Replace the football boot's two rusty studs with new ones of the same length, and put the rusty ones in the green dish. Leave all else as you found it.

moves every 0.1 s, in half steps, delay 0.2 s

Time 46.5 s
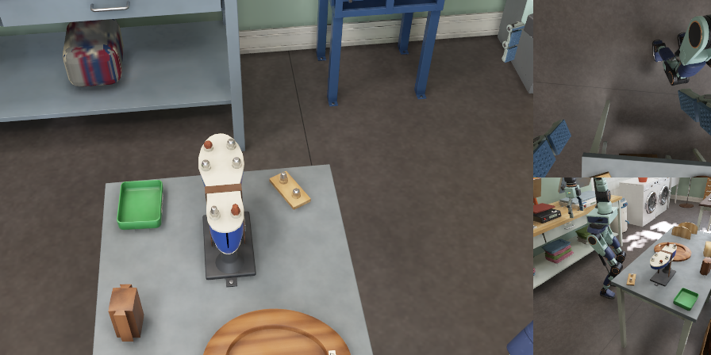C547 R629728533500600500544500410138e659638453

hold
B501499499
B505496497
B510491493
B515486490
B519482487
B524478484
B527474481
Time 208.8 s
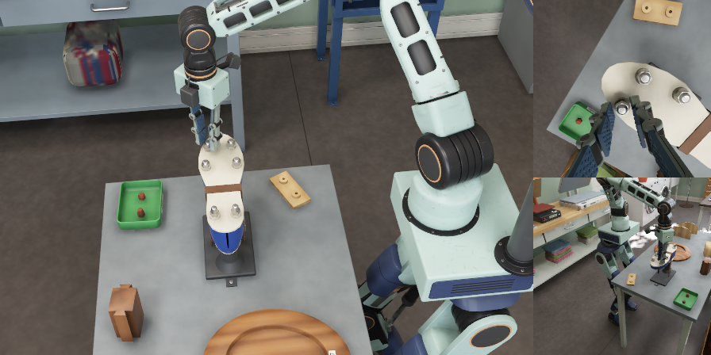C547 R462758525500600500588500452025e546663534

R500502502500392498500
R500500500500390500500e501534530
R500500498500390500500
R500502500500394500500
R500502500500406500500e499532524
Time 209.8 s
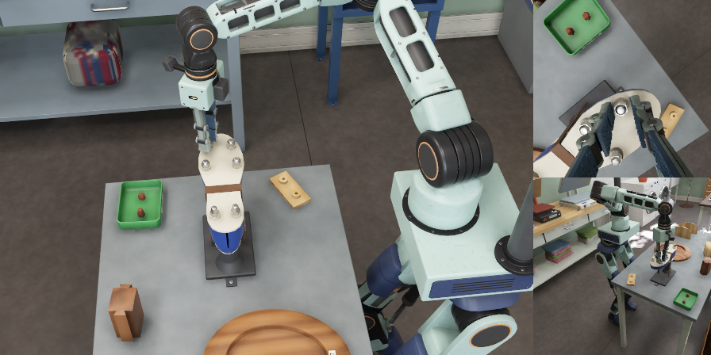C547 R461758525500600500531500595025e546678548

hold
R500500500
hold
hold
hold
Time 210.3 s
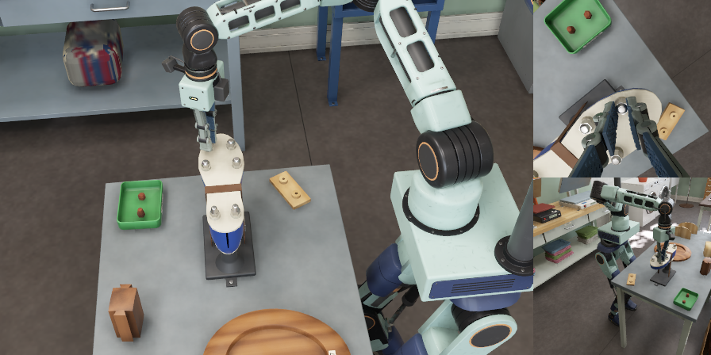C547 R462758525500600500531500595015e546678548

R500500502500502500495
hold
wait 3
R500500502500534500500
R500500502500572500500
R500500502500594500500e499474480
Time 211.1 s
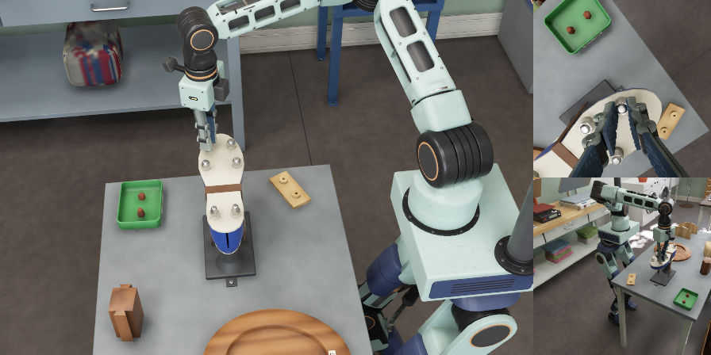C547 R462758525500600500535500594015e546678548

R500500504500604500500
R500500504500612500500
R500500504500614500500e497466470
R500500504502614500500
R500500504502614498500
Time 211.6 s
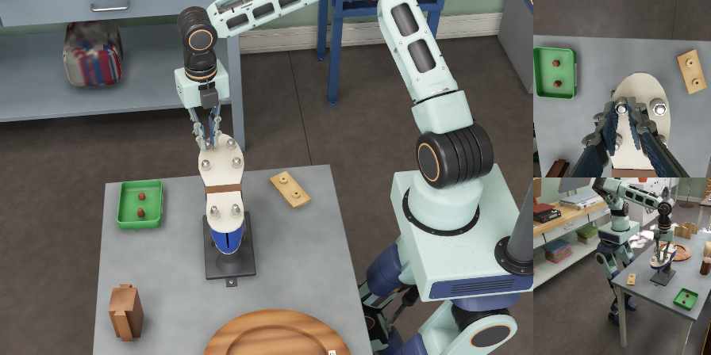C547 R461758524499600499596501529015e546670542

R502500504500614498500e494470466
R502500504500612500500
R502500504502612500500e494472466
R502500504502614500500
R502500504500614500500
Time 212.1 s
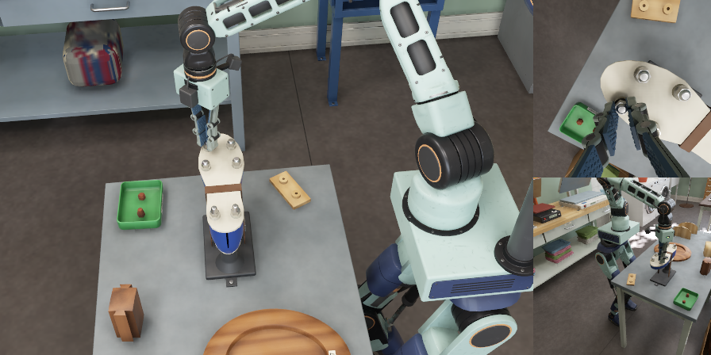C547 R461758525499600499574500432015e545662533

R502500504500614498500e492478462
R502500502500614498500
R504500502502612500500e492482466
R504500502502612500500
R502500502500612500500
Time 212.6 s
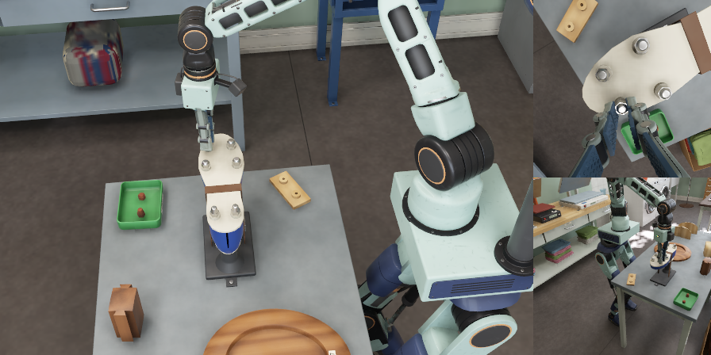C547 R461758525500600500477499403015e543655523

R502500502500614500500
R502500500500614500500e491488472
R502500500500614500500
R502500500500608500500
R500500500500608500500
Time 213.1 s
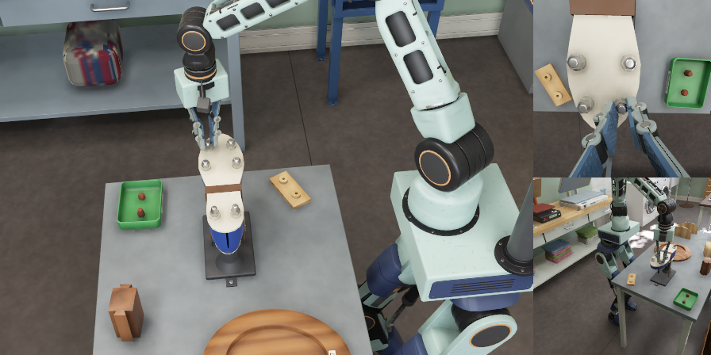C547 R461758525500600500404500473015e541651515

R500500500500610500500e493494476
R500500500500600500500
R500500500500584500500
R500500500500548500500
R498500500500518502500
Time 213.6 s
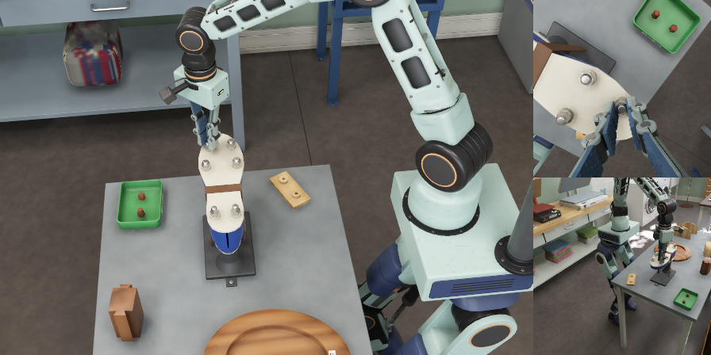C547 R462758525500600500423500564015e538649508

hold
hold
R498500500500500500510
hold
hold
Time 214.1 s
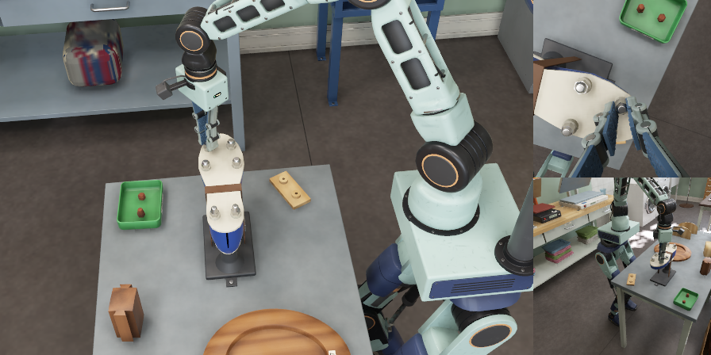C547 R462758525500600500433500574015e538649506

hold
R502500500500494500500
R502500500500464500500
R500500500500430500500
R500500502500408500500e507508526
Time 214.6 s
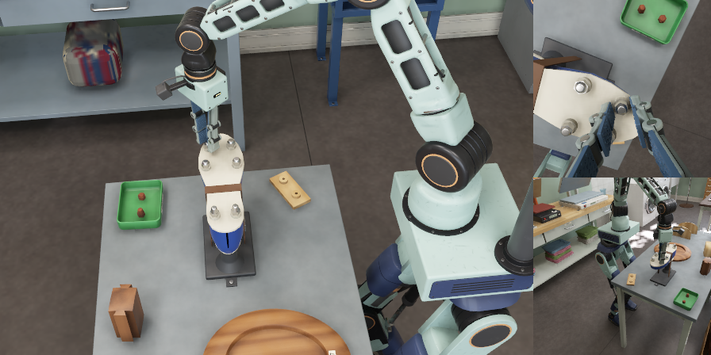C547 R461758525500600500429500571025e538649506

R500500502500396500500
R500500500500390500500
R500500498500390498500e507510530
R500500500500388498500
R500500502500390500500
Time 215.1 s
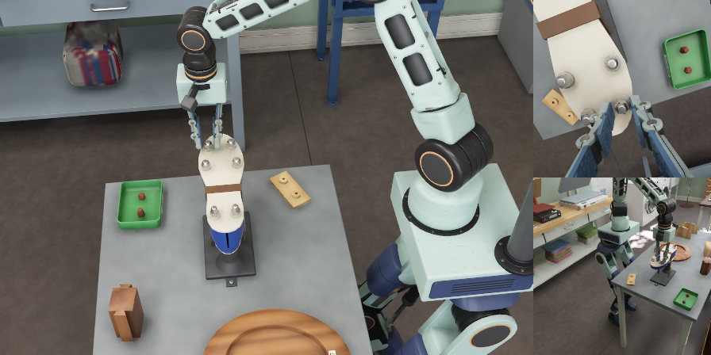C547 R461758525500600500401500487025e540650512

R500500500500392500500e509512532
R502500500500390500500
R500502502500388500500
R500502500500388500500e508518534
R500502498500388500500
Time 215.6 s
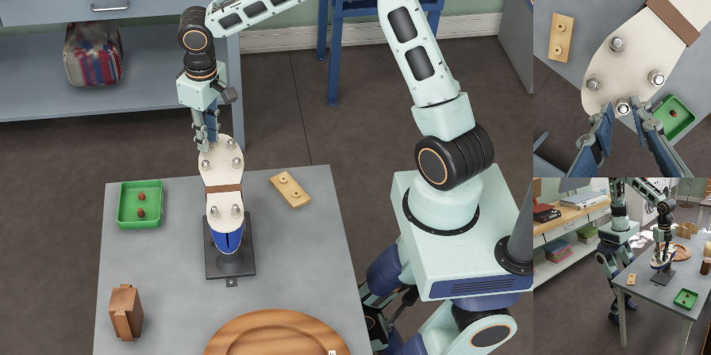C547 R462758525500600500461500408025e542654520

R500500500502390500500e508522536
R500500500502388500500
R502500500500390498500
R500500500500390498500e504530538
R500500500500390500500
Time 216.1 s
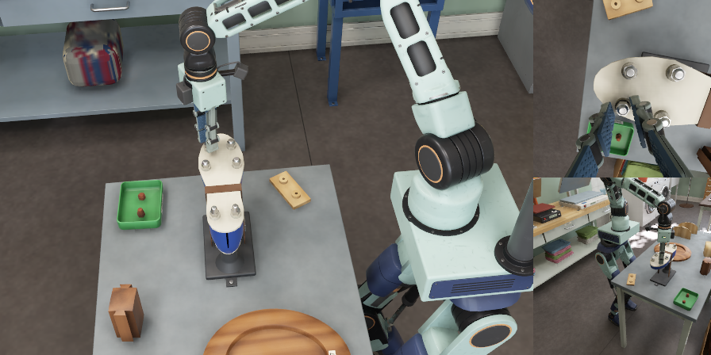C547 R462758525500600500561500421025e545659529

R500502500500388500500
R500502500500390500500e501532532
R500502500500390500500
R500500500500390500500e501536532
R500500500502390500500
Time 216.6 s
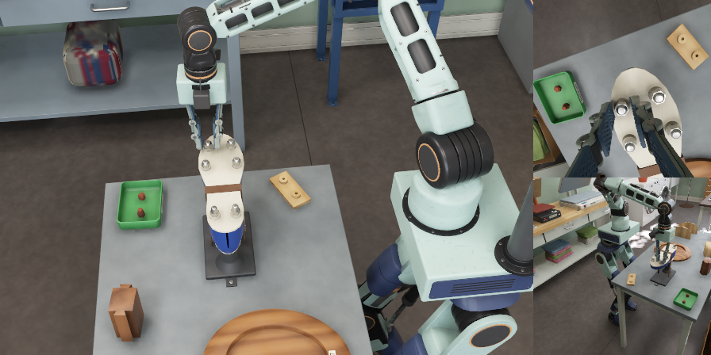C547 R462758525500600500599500513025e546667539

R500500500502392500500e499536528
R500502500500402498500
R500502500500418498500
R500500500500452500500
R500498500500482500500
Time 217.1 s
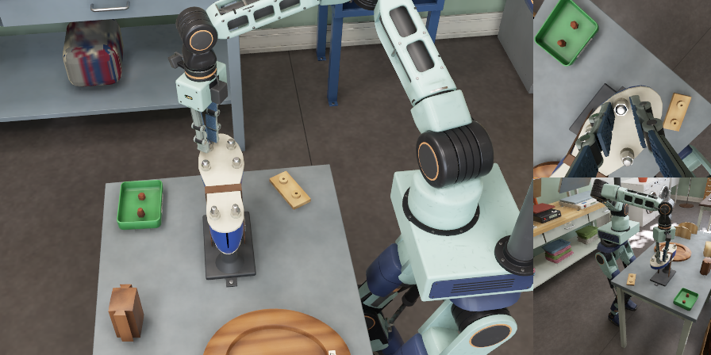C547 R462758525500600500544500590025e546676547

hold
R500502500500502500484
hold
R500500500500500500500
hold
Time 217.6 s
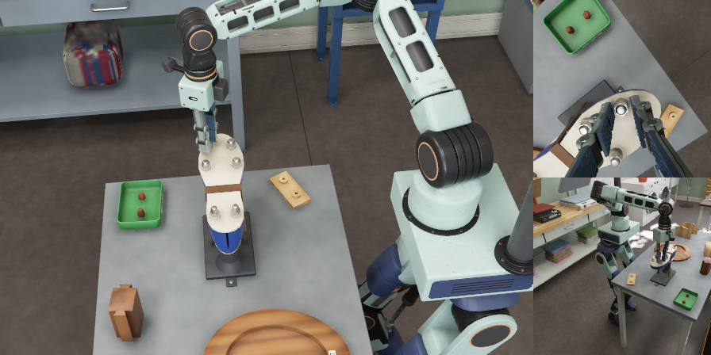C547 R462758525500600500531500595023e546678548

hold
hold
R502500502500500500493
hold
hold
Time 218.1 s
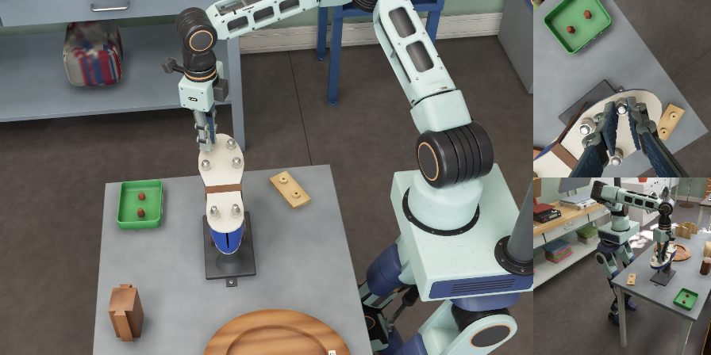C547 R461758525500600500531500595015e546678548

R500500502500518500500
R500500502500538500500
R500500502500568500500e501482488
R502500502500596500500
R502500502500610500500
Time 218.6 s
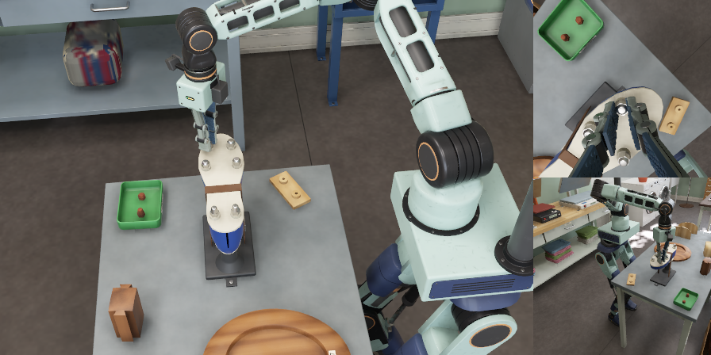C547 R461758525500600500549500587015e546677547

R502500502500612500500e501468474
R500500502500610500500
R500500502500612500500
R502500502500614500500e496466466
R502500502500612500500
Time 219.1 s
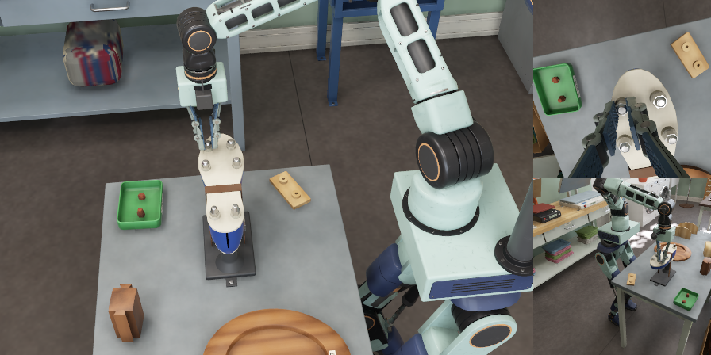C547 R461759525500600500600500504015e546669540

R502500502500610500500
R502500502500614500500e492474466
R502500502500612498500
R502500502500614498500
R502500502500614500500e492478464
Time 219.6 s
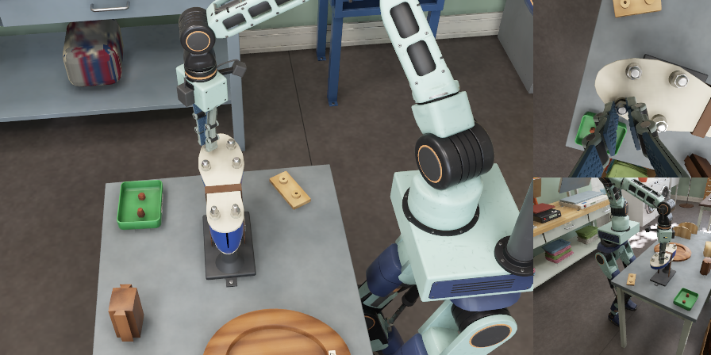C547 R461759525499600500554500416015e545660531

R502498502500610500500
R502498502500612500500
R502498502500612500500e491484468
R502498502500610500500
R502498502500606500500
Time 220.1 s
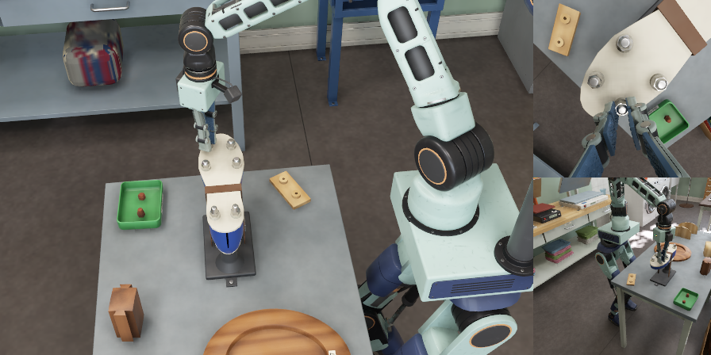C547 R461759525500600500454500411015e543654521

R502498502500580500500
R500498502500552500500
R500498502500540500500
R500498502500536500500e498500496
R500498502500534500500
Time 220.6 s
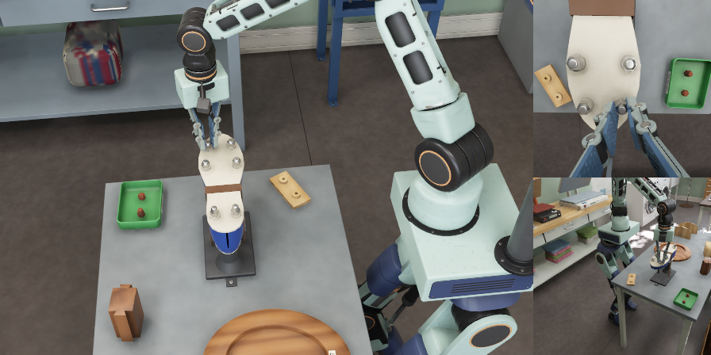C547 R461759525500600500406500467015e541651514

R500498502500532500500
R500498502500526500500
R500500500500496500500
hold
hold
